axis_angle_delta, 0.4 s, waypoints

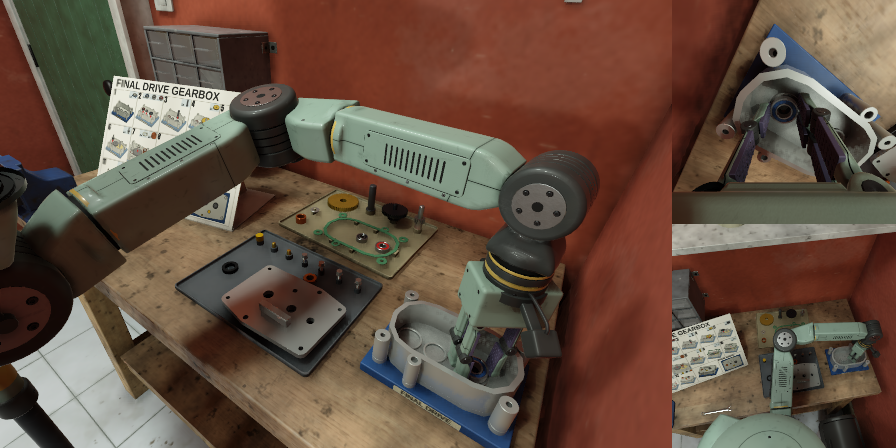R 712 -217 49, -1 0 -100, -89 45 1, 34. Base. Camera 410 -372 432, 40 74 -54, 89 -46 4

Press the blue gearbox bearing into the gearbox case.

position: 0.0 0.0 0.2; rotation: -0.36 -0.83 0.42 0.6; gripper: 2.4
base: 0.0 0.0 0.0
